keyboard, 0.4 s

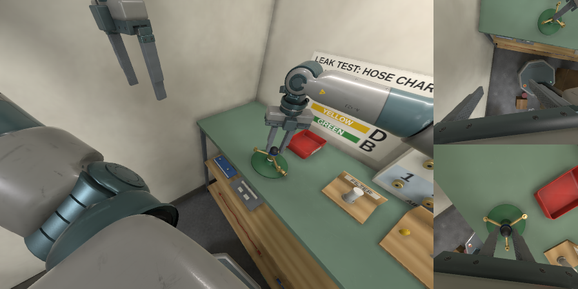R 220 397 379, 0 100 0, 99 0 -17, 37. L -191 162 385, 0 100 0, 77 0 -64, 128. Base. Camera 489, 0 70 71, 100 0 0

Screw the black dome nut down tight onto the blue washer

R> q13
